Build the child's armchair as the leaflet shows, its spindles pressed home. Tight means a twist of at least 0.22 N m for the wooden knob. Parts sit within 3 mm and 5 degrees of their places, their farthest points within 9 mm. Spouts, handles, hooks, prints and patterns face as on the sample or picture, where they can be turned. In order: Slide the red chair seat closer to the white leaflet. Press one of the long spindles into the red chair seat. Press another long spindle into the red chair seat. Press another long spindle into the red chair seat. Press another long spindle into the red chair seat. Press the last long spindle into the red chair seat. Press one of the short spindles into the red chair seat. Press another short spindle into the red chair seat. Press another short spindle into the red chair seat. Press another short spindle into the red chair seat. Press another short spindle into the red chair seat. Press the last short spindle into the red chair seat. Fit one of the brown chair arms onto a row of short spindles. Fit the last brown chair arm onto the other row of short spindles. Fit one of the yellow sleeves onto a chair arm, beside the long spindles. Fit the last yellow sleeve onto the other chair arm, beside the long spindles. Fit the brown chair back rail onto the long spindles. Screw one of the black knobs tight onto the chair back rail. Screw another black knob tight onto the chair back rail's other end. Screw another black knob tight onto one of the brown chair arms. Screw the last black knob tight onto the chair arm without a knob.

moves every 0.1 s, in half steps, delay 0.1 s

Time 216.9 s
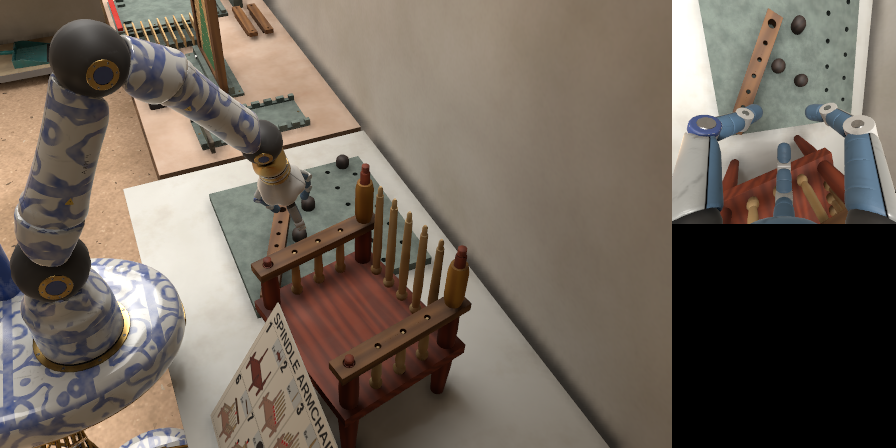C543 R474717492513592538599488495056t500464647i531518646m469518646e425600432

R466586578501446490500
R464586576501448490500
R471582564501454492500
R478576551500464494500
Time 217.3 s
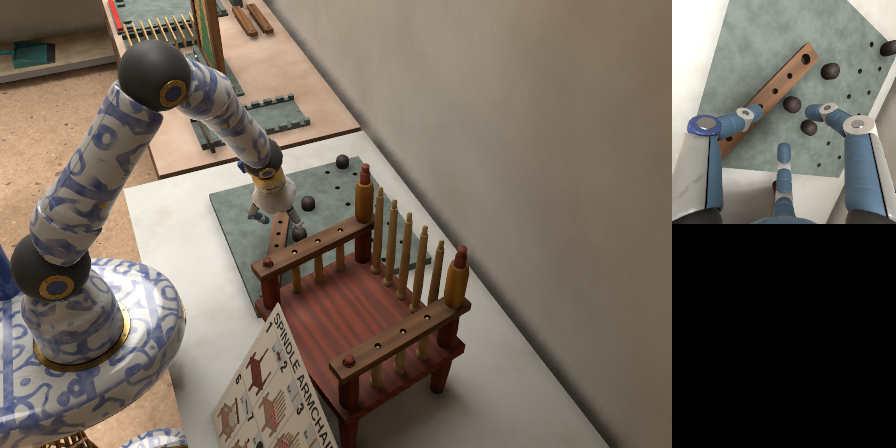C543 R467736508504592540592482534056t500464647i531518646m469518646e440613442

R488560529500478496500
R493540514500490498500
R498522506
R500512500
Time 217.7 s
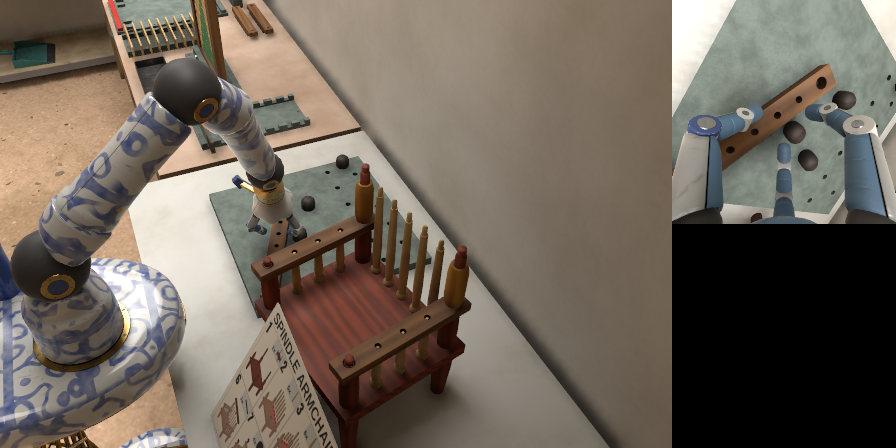C543 R465746513501592540588480544056t500464647i531518646m469518646e446621447

hold
hold
hold
R500506500
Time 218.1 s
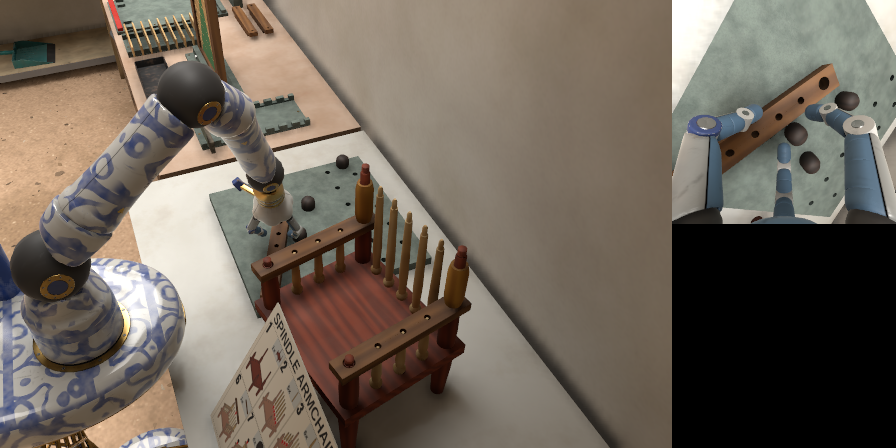C543 R465746512501592540588480543056t500464647i531518646m469518646e446621447

R500516498
R500524496
R500528496500502500500
R500524498
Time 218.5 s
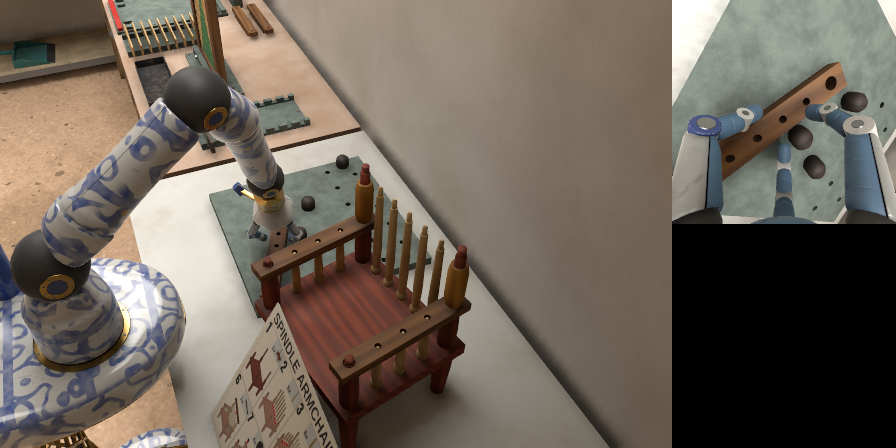C543 R465751512501592540588480543056t500464647i531518646m469518646e449625448

R500520500
R500512500
hold
hold
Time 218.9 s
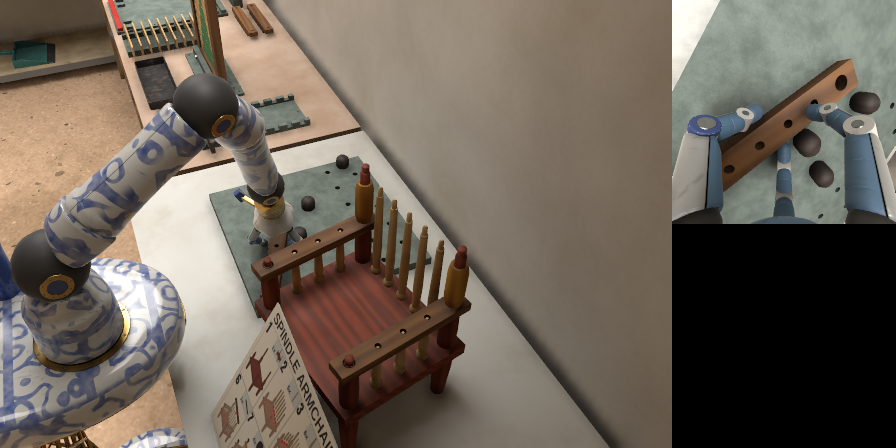C543 R465754512501592540588480543056t500464647i531518646m469518646e451627448

Rt500503500i498499500m502499500
Rt500508500i493496500m507496500
Rt500512500i490494500m510494500
Rt500502500i499499500m501499500
Rt500503498i495497498m504497498
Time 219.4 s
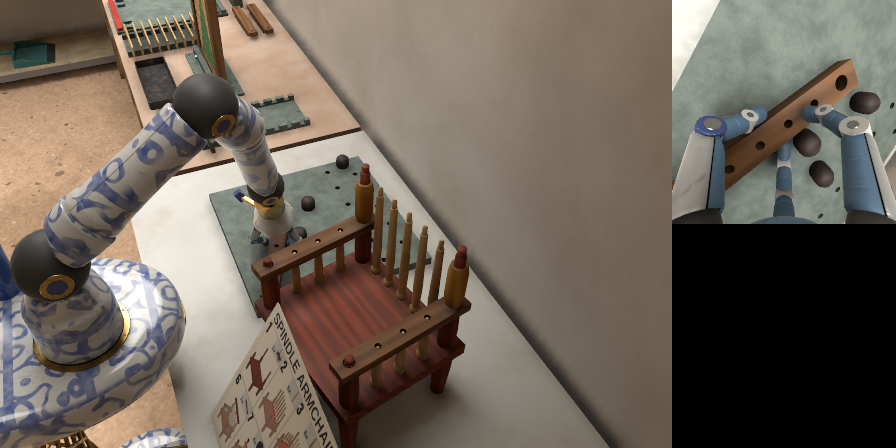C543 R465754512501592540588480543042t500471647i525515647m474515647e450627448

Rt500508496i490494495m511493495
Rt500512495i485492493m515491493
Ri489494495m514491494
Rt500513496i493496498m514489494
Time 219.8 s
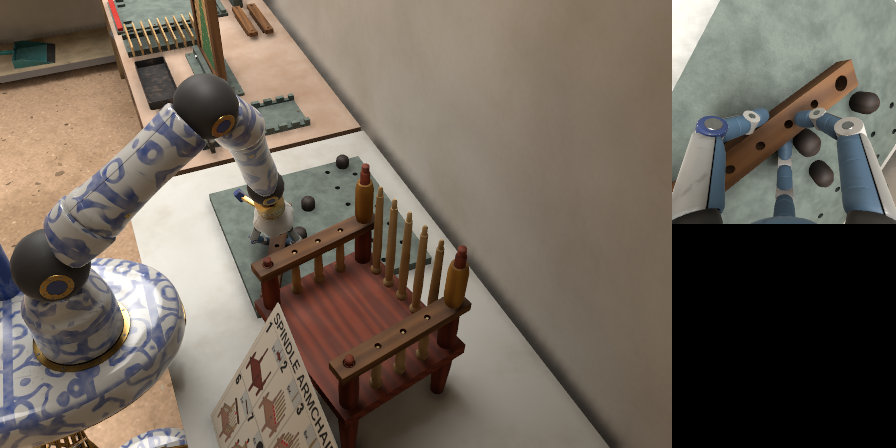C543 R465754512501592540588480542034t500472645i517510642m477515645e451627448

Rt500513496i497498501m514488494
R500500500i499499501m514487493
R500500500t500513495
R500494500i499499501m513486493
R500482500
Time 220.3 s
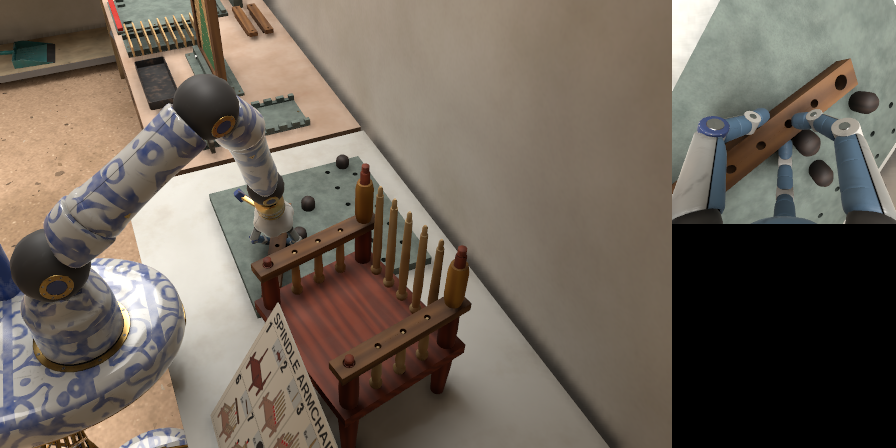C543 R465754512501591540588480542033t500473646i516509643m477515646e451627448

R502462496m513484493
R503440492
R505416486t500512495i501501501m510484493
R509398481t500513495i500500501m512483492
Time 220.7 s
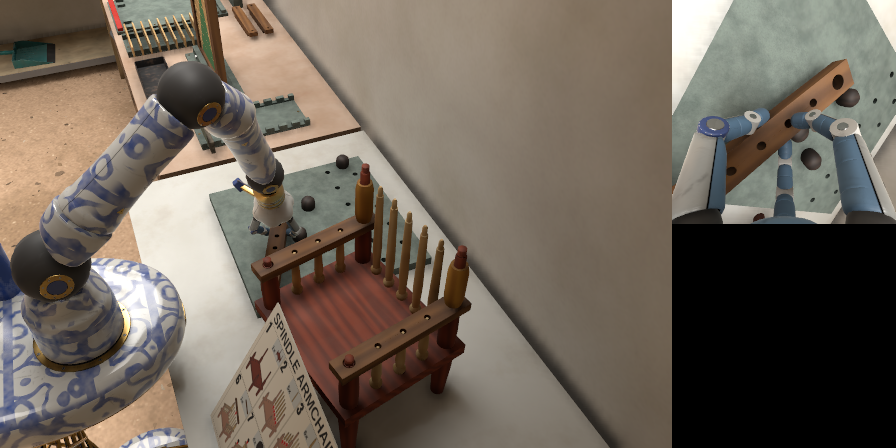C543 R465741510502592540588480542032t500473646i515509643m477515646e444617444

R514388475
R514382471i501500500m511483492
R514378469
R516378469
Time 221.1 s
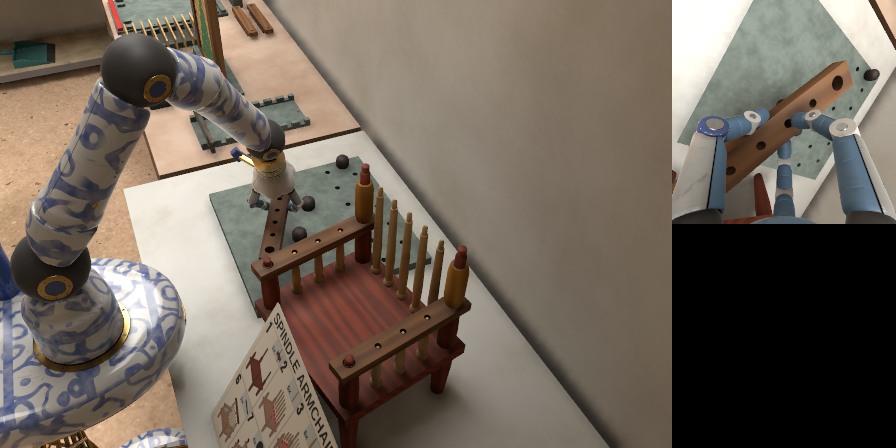C543 R468715504502592540588480542033t500472646i515509643m476514646e429602433

R518380469500498500500t499513495i502501501
R520384467
R533392460500496500500
R546402449500492500500
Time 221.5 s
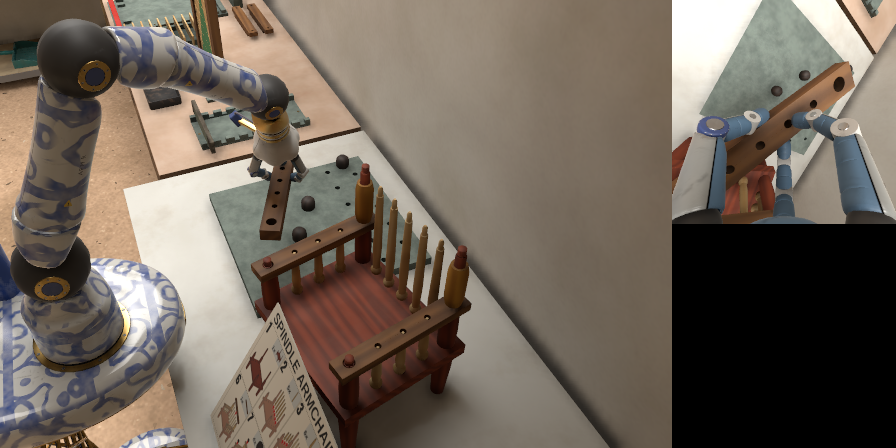C543 R473690496501591540588479544033t500472646i516510644m476514646e417595425

R560412440500488500500
R569420433500486498500i502500501m512484492
R573424431500486498500
R575426429500486498500
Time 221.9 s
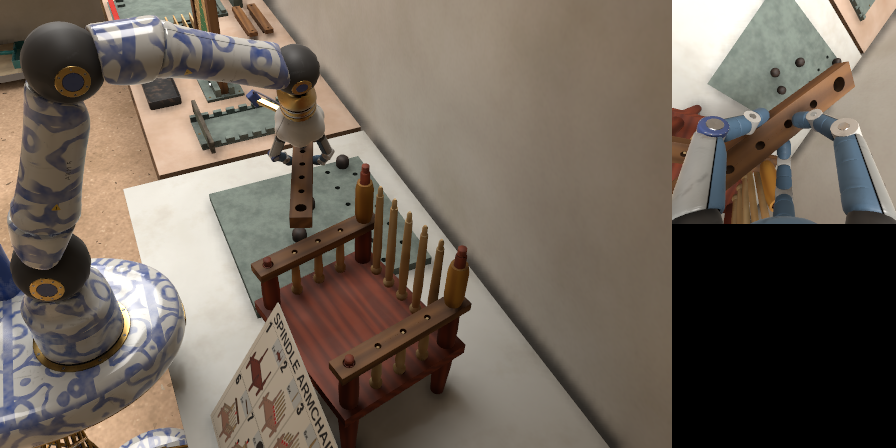C543 R487671482498591541583478552034t500472646i517510644m476514646e418595420

R577432427502482498500
R579442428502478498500
R584460426502470496500
R590478426502462494500
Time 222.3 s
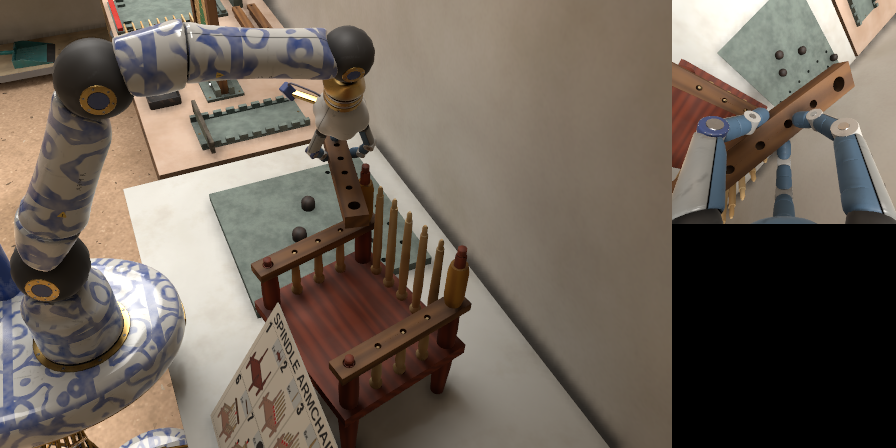C543 R504659466493591541572476565034t500472646i517510644m476514646e431600417

R592492426504458494500
R587504432504458494500
R566510449502468494500
R540512469500478496500
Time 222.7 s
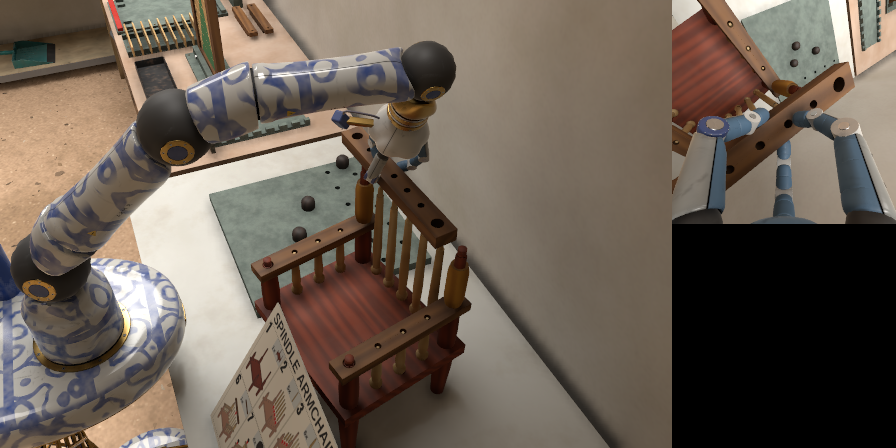C543 R521658451484590540549472583034t500472646i518510644m476514646e452617414

R519508485500488498500
R508506495
hold
hold
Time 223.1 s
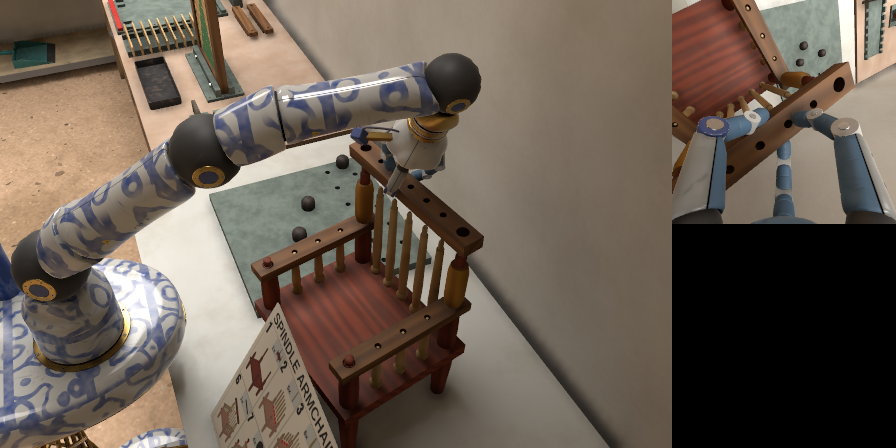C543 R524660449482590539544471585034t500472646i518510644m476514646e457622414

hold
R500502500
R500504500500498500500
R500506500
R500508500498498500500
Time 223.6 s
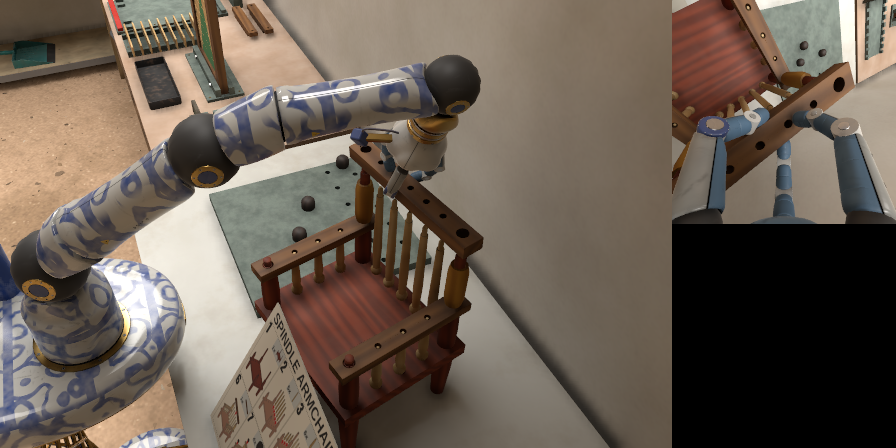C543 R524660449482590539544471585034t500472646i518510644m476514646e457622414

R498510500498498502500
R498512500498498502500
R502514500498500504500
R502514500496500504500
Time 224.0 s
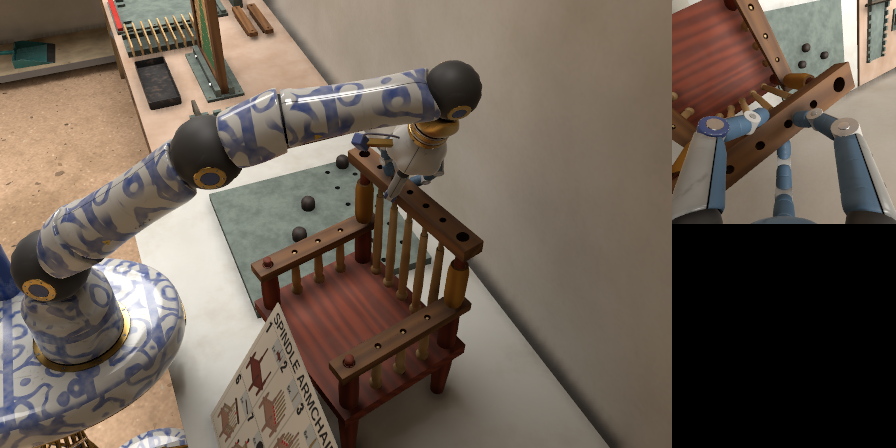C543 R524663449480590538543473586034t500472646i518510644m476514646e458624415

R502514502496500504500
R500512502498500504500
R500508500
R500504498
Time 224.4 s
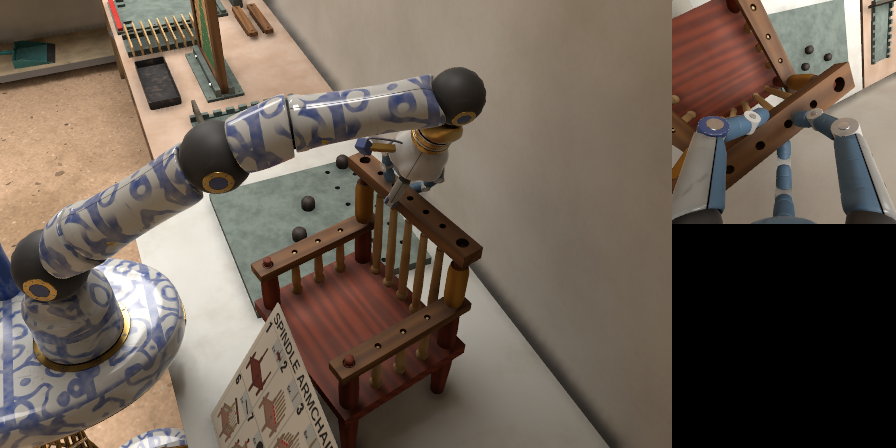C543 R524666449478591536544476587034t500472646i518510644m476514646e460626416

R500502500
R500502502
hold
R498500502498500502500
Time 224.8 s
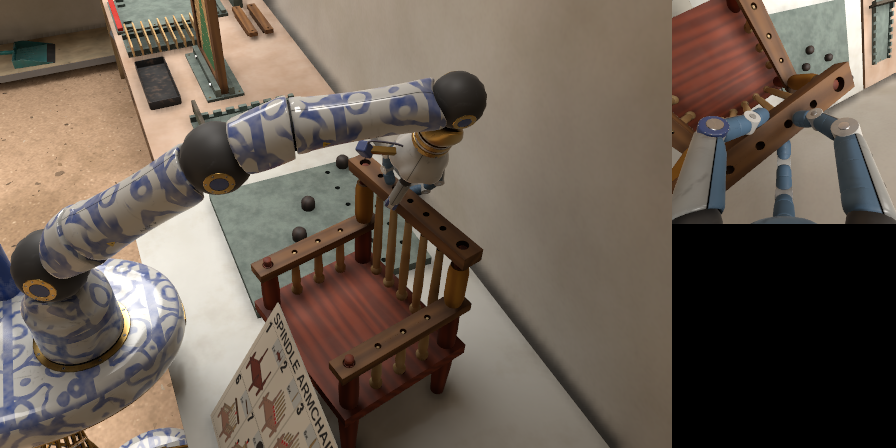C543 R524667449478591536544476587034t500472646i518510644m476514646e460626416

R498500500
R498502498t499514494m513485492
R498504498
R500504500
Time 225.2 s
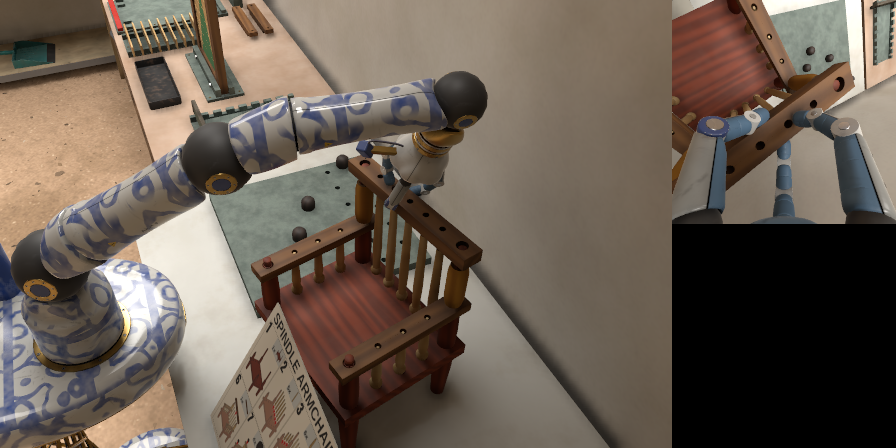C543 R524668449477591535544477587034t500473646i518510644m476514646e460626416

hold
hold
hold
R500508500500500502500
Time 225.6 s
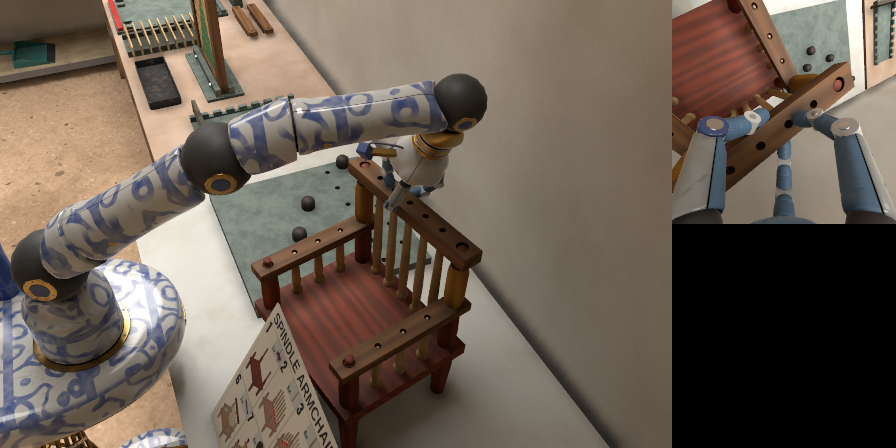C543 R524669449477591535544477587034t500473646i518510644m476514646e460627416

R502516500
R502520500500500502500
R500520500t499512496i495498498m512485493
R500514498
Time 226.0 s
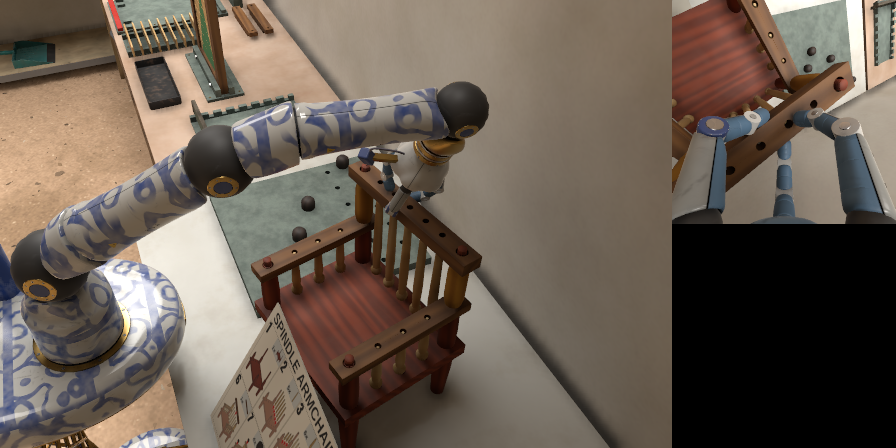C543 R524672449475590536544478587034t500473646i518510644m476515646e461628416

R500506500
R500506500
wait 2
Rt500506498i498499499m506493497
R502504500t500499500i500499500m501500500
Ri501500500m499500500
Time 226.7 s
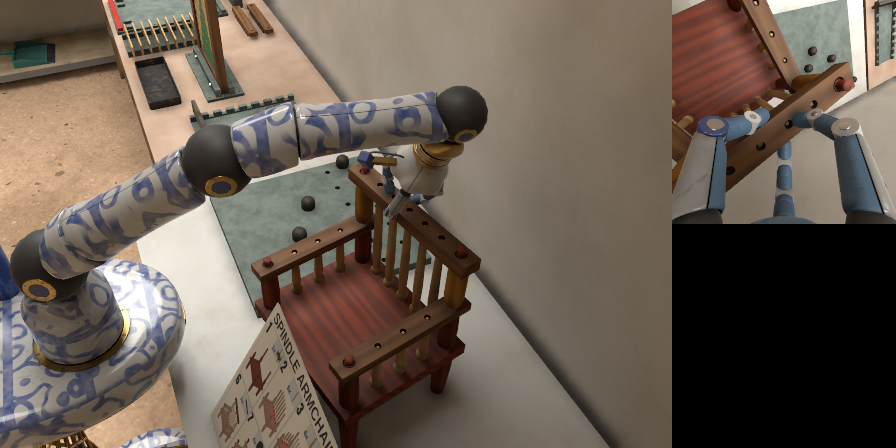C543 R524673449476590536544478587034t500473646i517510643m476515646e461627416

R500500500t500498500i502501500m498500500
R500494500t500498500i502501500m498500500
R500484502t500498500i503502501m497500500
R496468506500496500500t500494500i509506502m494503500
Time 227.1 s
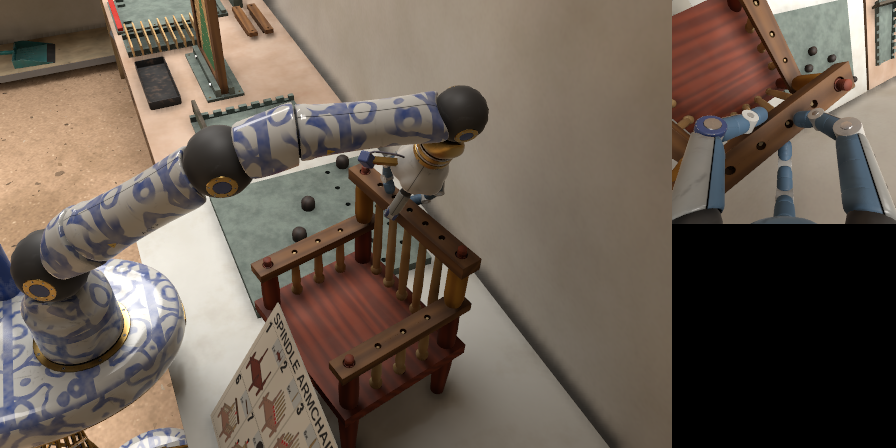C543 R525672449475590535544478587039t500469646i519511643m474516646e461628416

R487458513500492498500t500499500i506504502m499500500
R470460532498484494500i505503502
R448464552497474492500
R429472569495466488500i502501501
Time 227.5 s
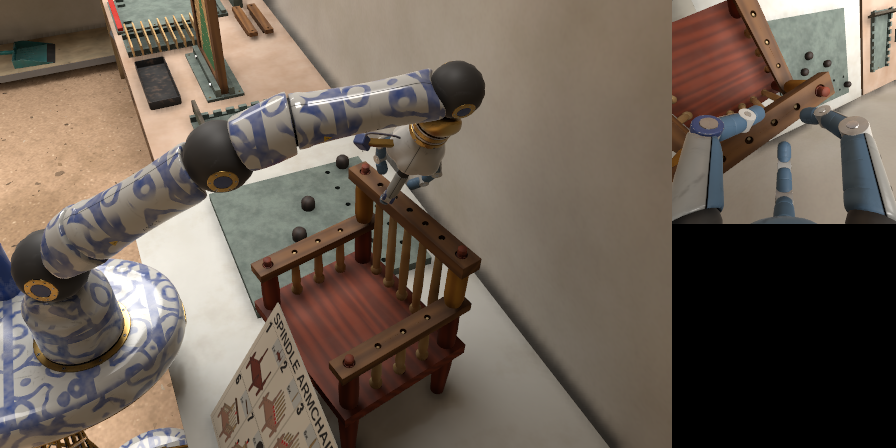C543 R520663454475591532535477591047t500468646i526515646m472517646e456622420

R420484580497460486500
R418500580497456486500
R422518575495456486500
R429544567495454484500
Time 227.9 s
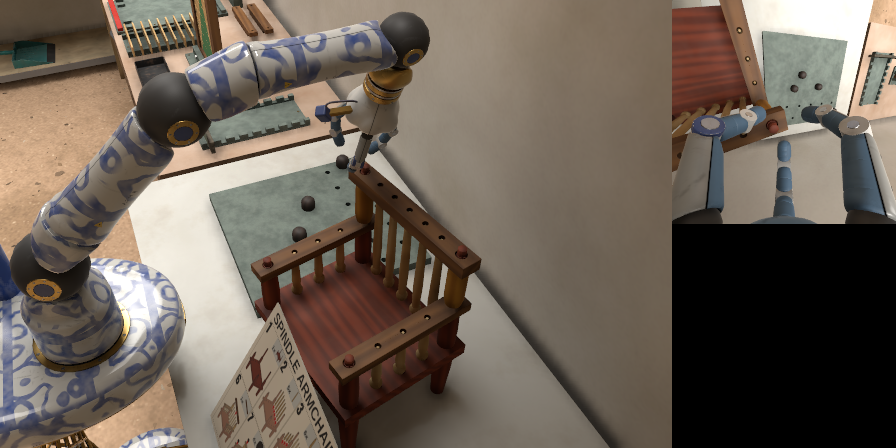C543 R502662471477595521503479598047t500468646i527516646m472516646e442609425

R438568560495454484500
R452584555497456484500
R466594552497460486500
R484602549497466488500
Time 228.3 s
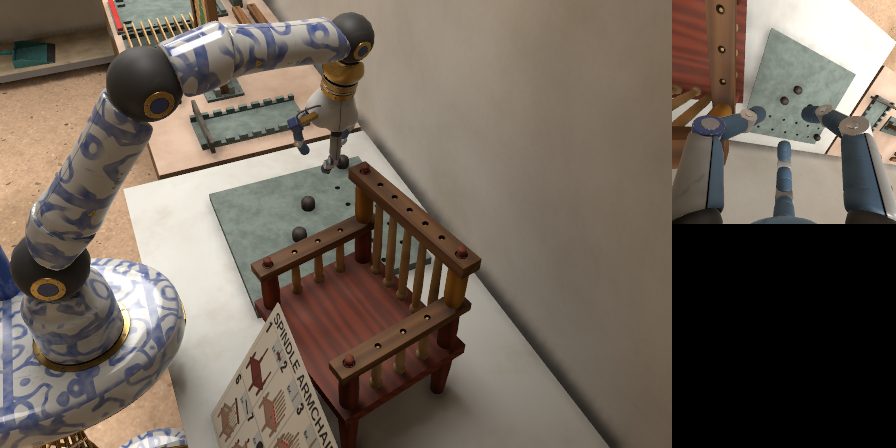C543 R490678484483598511467484593047t500468646i527516646m472516646e437606430

R498606550497470488500
R507608549497472490500
R511608549499474490500
R513610549499474490500
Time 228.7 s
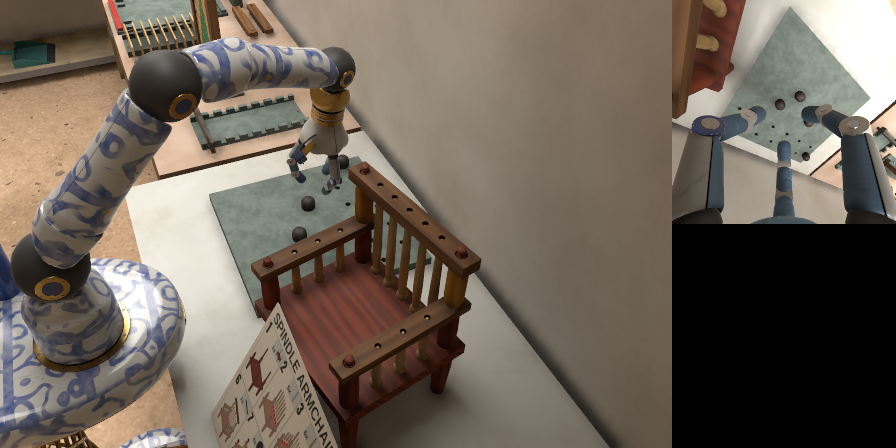C543 R490702495489599504444490583047t500468646i527516646m472516646e445615439

R511610547499474490500
R511610547499474488500
R513608547499476488500
R509602539499480490500
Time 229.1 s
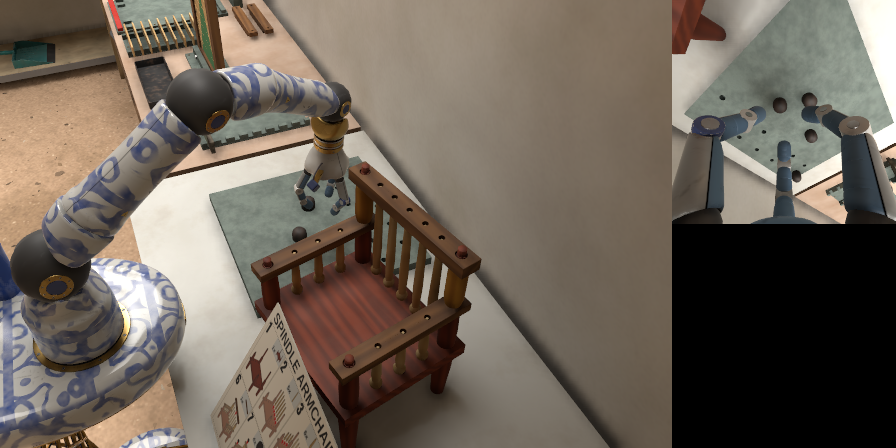C543 R493727506495600501428496569047t500468646i527516646m472516646e451630451

R508590529499484492500
R507566517500490496500
R505542508
R502522502500500498500
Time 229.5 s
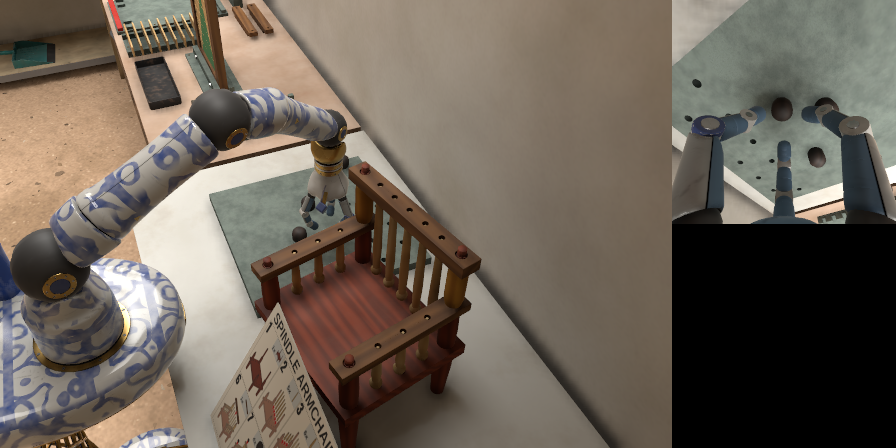C543 R494745512499600500421499561047t500468646i527516646m472516646e454640457

R500510500
hold
hold
hold
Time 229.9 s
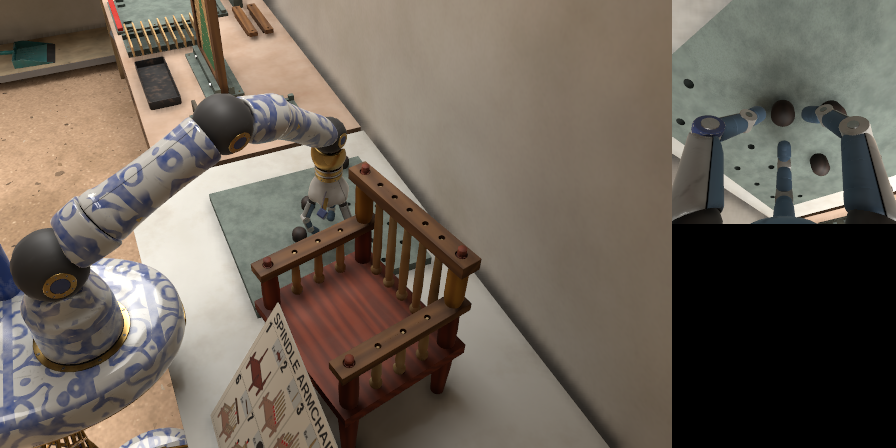C543 R494747512500600500421500561047t500468646i527516646m472516646e454641457

hold
R502508502
R504516504
R504524504
R500530500t500502500i498499500m501499500
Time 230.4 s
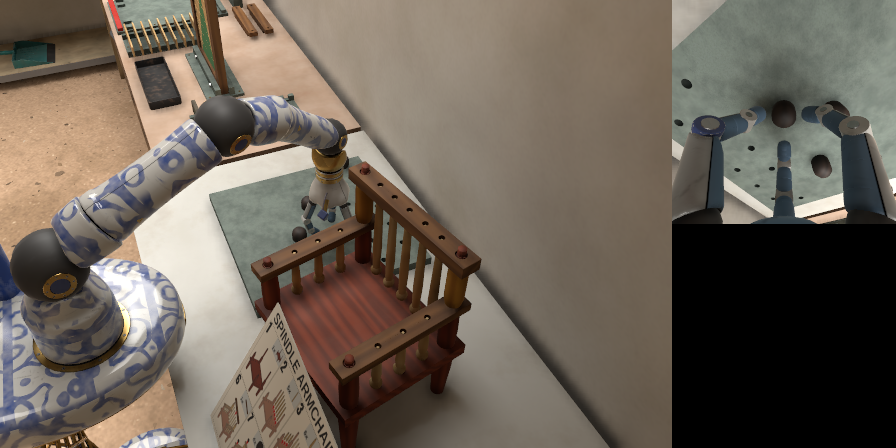C543 R495749513500600500421500561047t500468646i527516646m472516646e454644458

R500528500t500504500i496498500m503498500
R500520500
R500512500t500504500i496498500m503498500
Rt500504500i496498500m503498500
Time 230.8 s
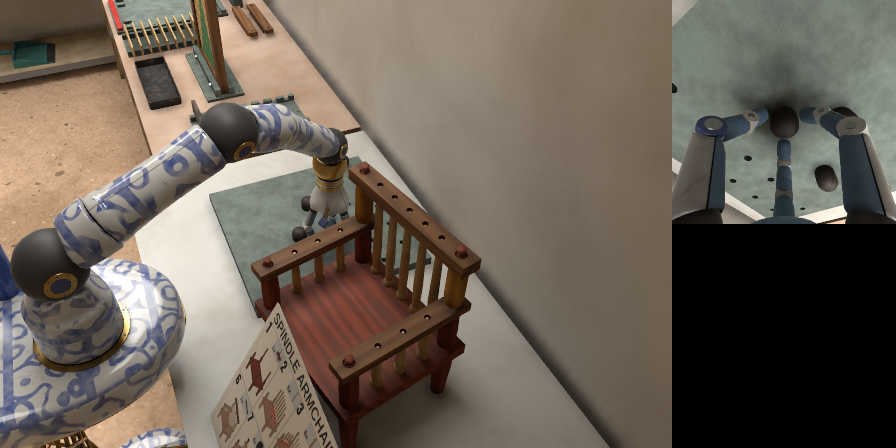C543 R495755513500600500421500561040t500472646i524514646m475515646e455647459

R500500498t500504500i496498500m503498500
Rt500504500i496497500m503498500
Rt500504500i496497500m503498500
Rt500504500i498499500m503498500
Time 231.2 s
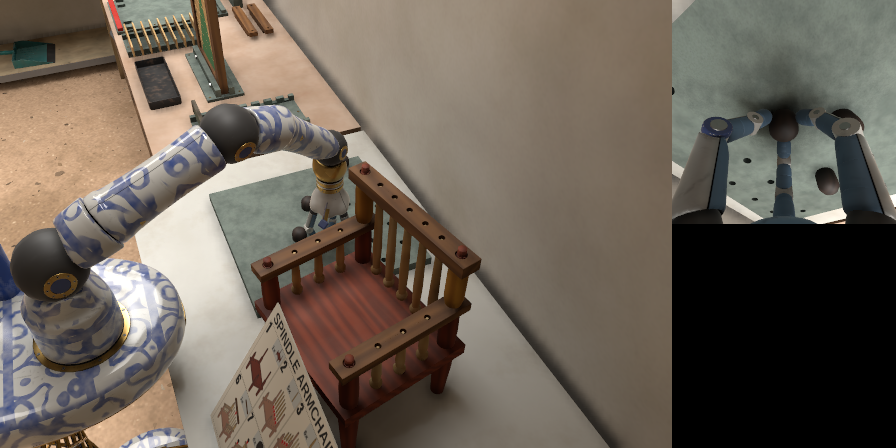C543 R495755513500600500421500561031t500477646i520512647m478513646e455647459

Rt500501500i497498499m501499500
Rt500504498i493495496m506497497
Rt500506497i491494495m508495496
R500492500m508496497
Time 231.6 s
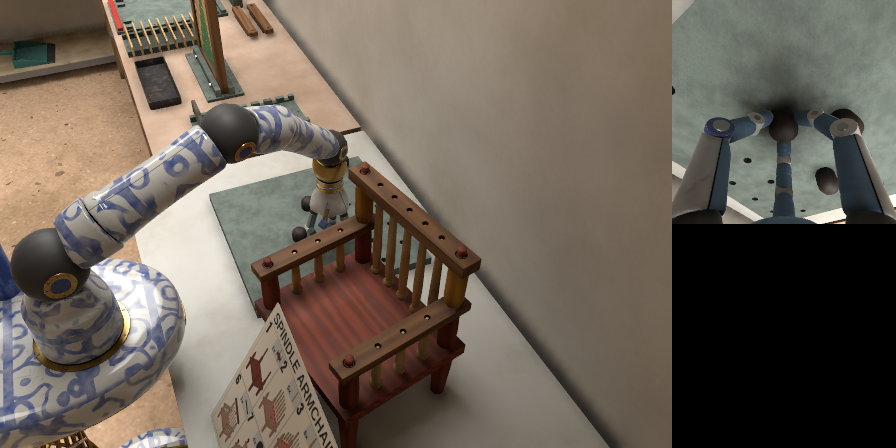C543 R495755513500600500421500561029t500477646i519511646m479512646e455647459

R500482500i492496497
R500464496500498500500
R503446492
R503422486500496500500i492495497
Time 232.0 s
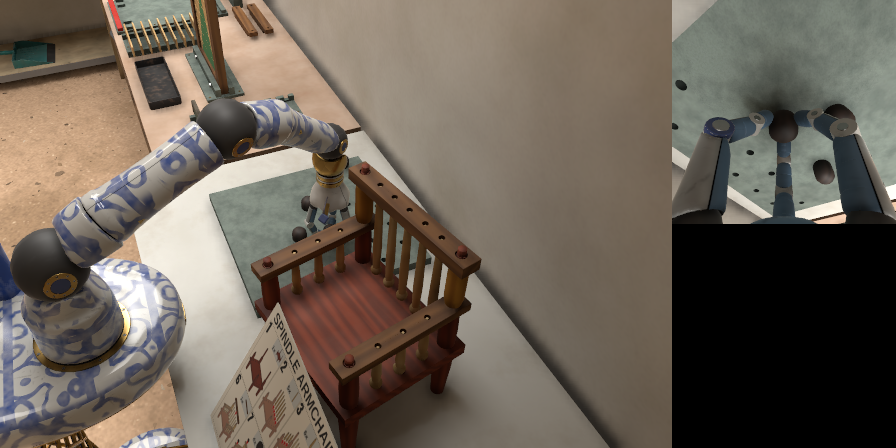C543 R495747512500600500420500560029t500478646i518511646m479512646e454641457

R502404478500494500500
R504394470500492500500
R506388466500492502500t500507497i490494495m509495496
R506384466500492502500t500508497i489493495m510494496
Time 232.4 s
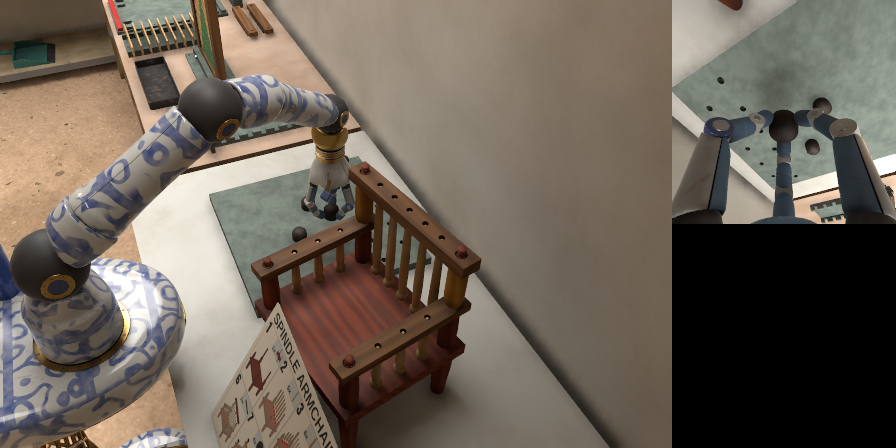C543 R496724506500600500417500556029t500478646i518511646m479512646e450627449

R504384466500490502500i488493494m511494495
R504386466500490502500
R507386464498490500500i489493495
R509386463498486500500t500509497
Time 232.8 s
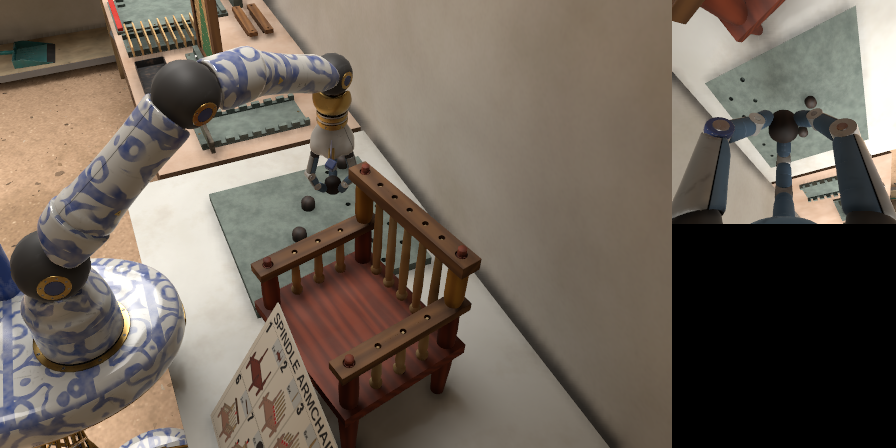C543 R497699498501600500413500550028t500478646i518511646m480511646e444615440

R513390459500480502500
R520394451500468502500
R524398446500460502500
R528406440500456500500
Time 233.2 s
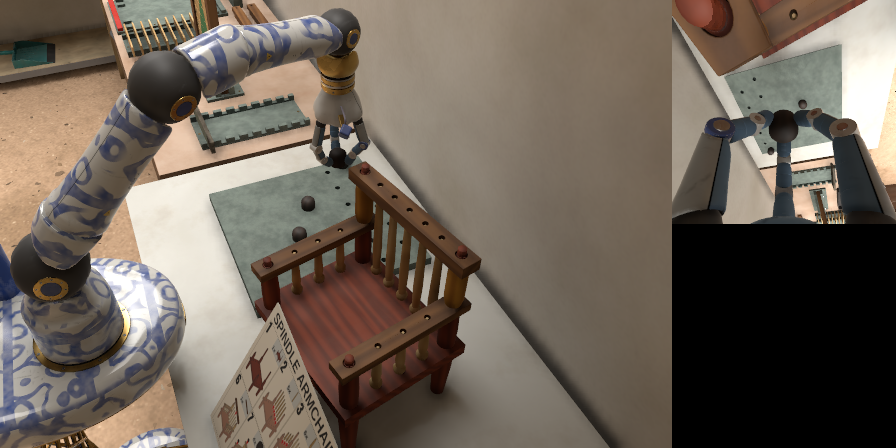C543 R500675487500600500404500529028t500478646i518511646m480512646e441610432

R535418432500454500500
R539440431500458500500
R541464435498466500500
R534486450498478502500
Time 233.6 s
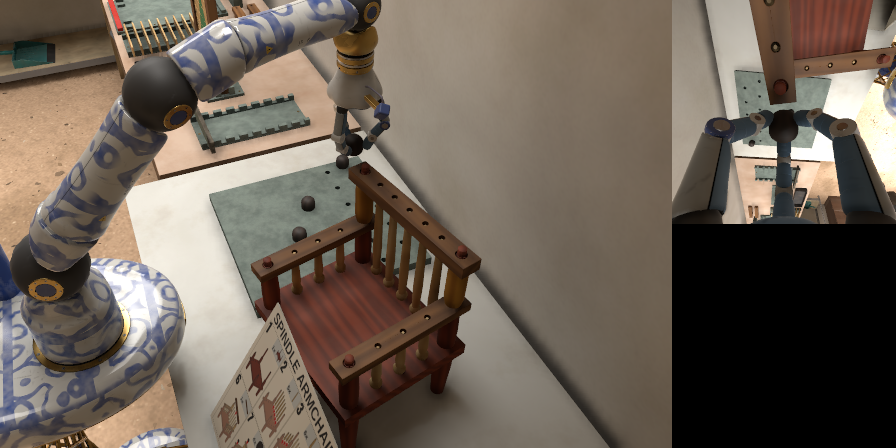C543 R508661473500600500400500498028t500478646i518511646m480512646e443610426

R522500470500488502500
R511504485500494500500t500507497i491494496m508495497
R502504494t500506498i492495497m506496498
hold
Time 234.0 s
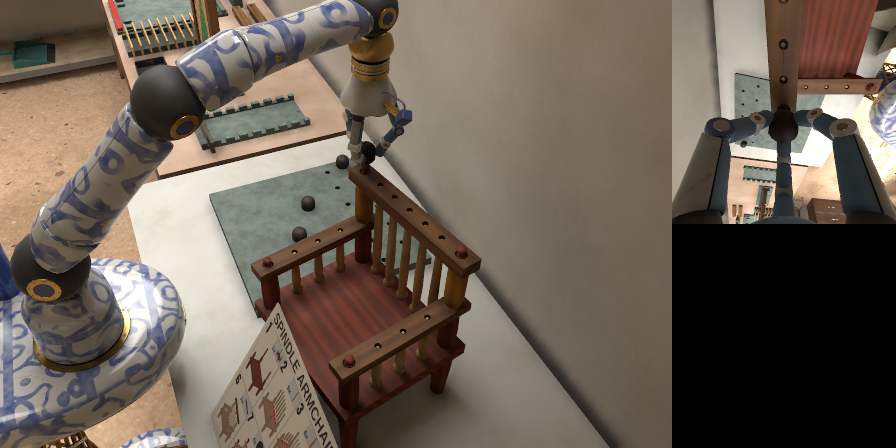C543 R511661468500600500400500492029t500478646i518511646m479512646e444611425

Rm507496497
hold
hold
R500502500
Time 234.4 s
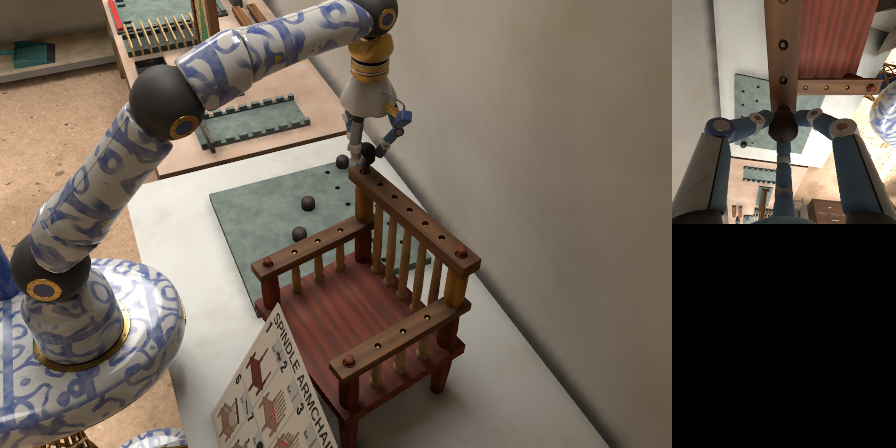C543 R511662468500600500400500492029t500478646i518511647m479512646e444611425

R500506500498500498500
R500510500
R500510500500500498500
R500510500500500498500
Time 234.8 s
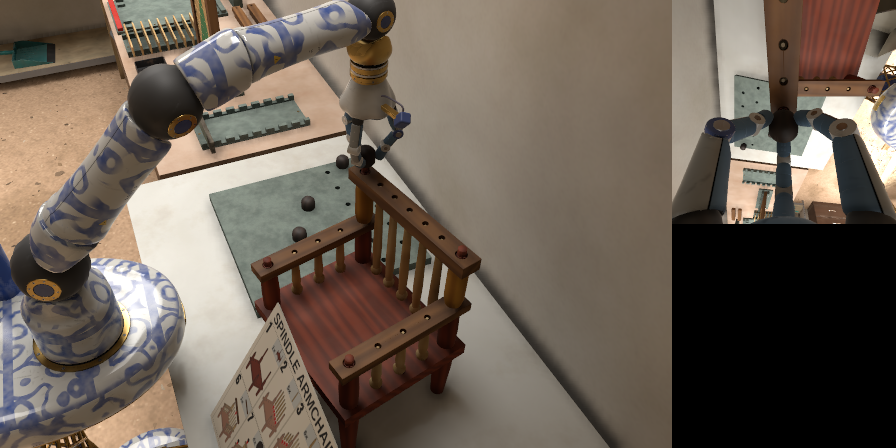C543 R512663468501600499400501492029t500478646i518511647m479512646e444610424

R500510500
R500510500
R500508500
R500504500
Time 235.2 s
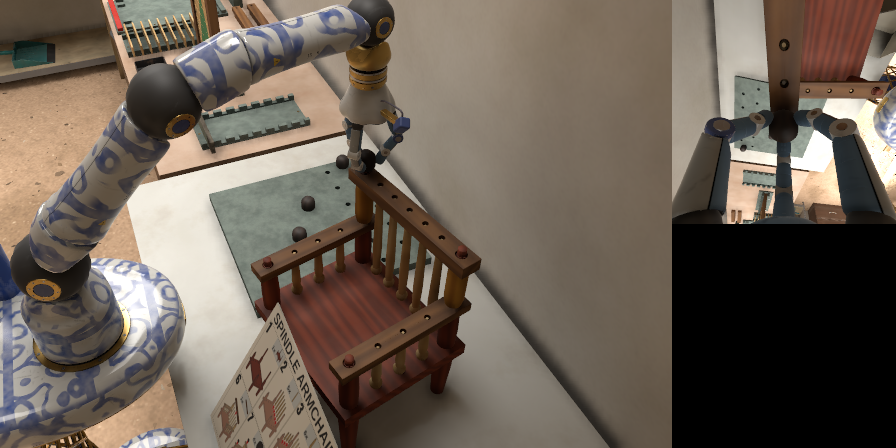C543 R512666468502600499400501492029t500478646i519511647m479512646e444610424

hold
R500502500
Rt500508496i490494495m508495496
Ri489493495m510494496
Rt500509496i489493494
R500502500500508500500t500508497i490493495
R500502500500544500500t500509497i489493495
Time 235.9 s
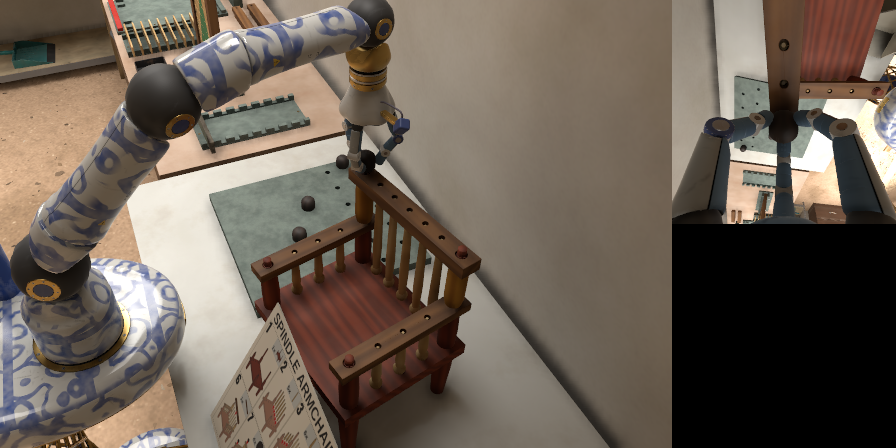C543 R512666468502600499400501494028t500478646i518510646m480512646e444610424

R500502500500584500500i489494495
R500502500500602498500t500509496
R500502500500606498500
R500502500502606500500
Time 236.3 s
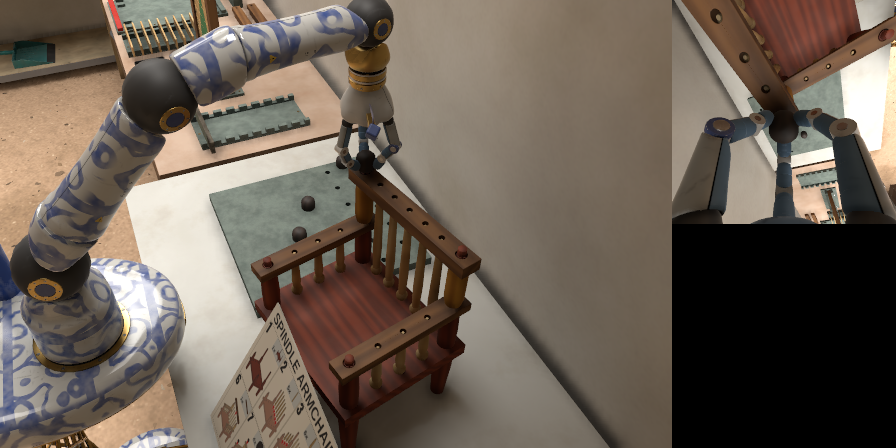C543 R511666468502600499427502568028t500478646i518510646m480512646e442609427

R502502500502606500500
R502502500500606498500
R502502500500606498500
R502502500500606500500
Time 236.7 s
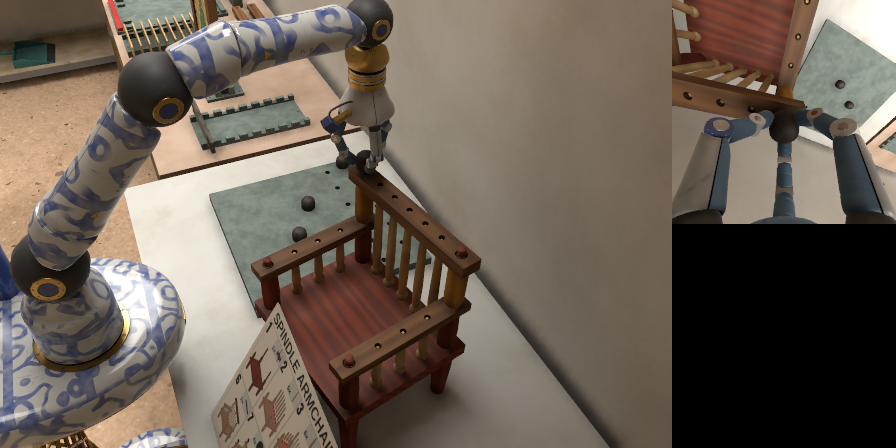C543 R511666468502600499488501599028t500478646i519510646m480512646e440608429

R502502500500606500500
R502502500500606498500t500508497i488494495m509492496
R502502500500608498500
R502502498500608498500
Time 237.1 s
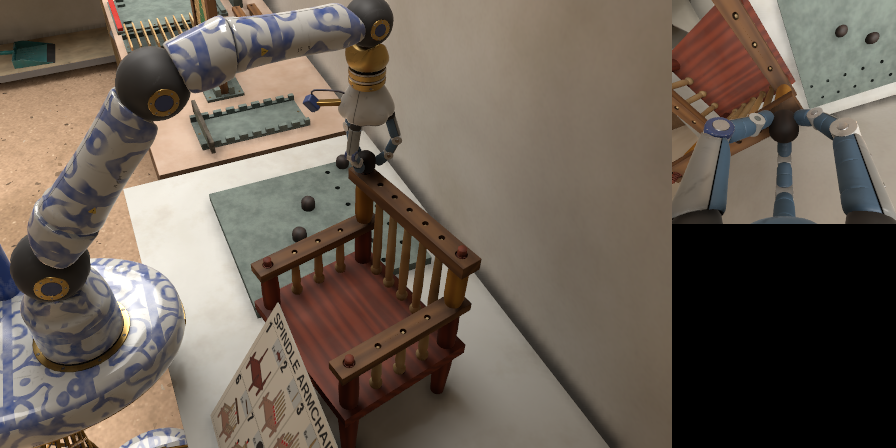C543 R511666468502600499564500577028t500478646i519510646m480512646e439608432

R502502498502606498500
R502502498502606498500
R502502498500606500500
R500502498500606500500
